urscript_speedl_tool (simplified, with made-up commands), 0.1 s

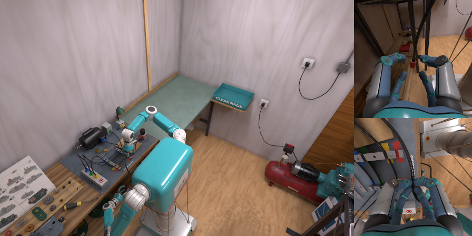R -325 1250 994, -7 99 -8, 11 -7 -99, 8, tips 0 -11 122, 12 0 122, 0 11 122, -11 0 121. L -370 1574 890, 41 23 88, 78 -60 -20, 42, tips 0 28 123, 27 0 123, 0 -27 123, -27 0 123. Base. Camera 2226, 2 65 76, 100 -4 0

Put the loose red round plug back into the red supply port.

right: speedl(in_tool([0.000, 0.000, 0.000, 0.00, 0.00, 0.00]), a=5)
right: rq_move(255)
right: set_thumb([0.000, 0.000, 0.000])
right: set_index([0.000, 0.000, 0.000])
right: set_middle([0.000, 0.000, 0.000])
right: set_ring([0.000, 0.000, 0.000])
left: speedl(in_tool([0.000, 0.000, 0.000, 0.00, 0.00, 0.00]), a=5)
left: rq_move(171)
left: set_thumb([0.000, 0.000, 0.000])
left: set_index([0.000, 0.000, 0.000])
left: set_middle([0.000, 0.000, 0.000])
left: set_ring([0.000, 0.000, 0.000])
set_base([0.000, 0.000, 0.00])
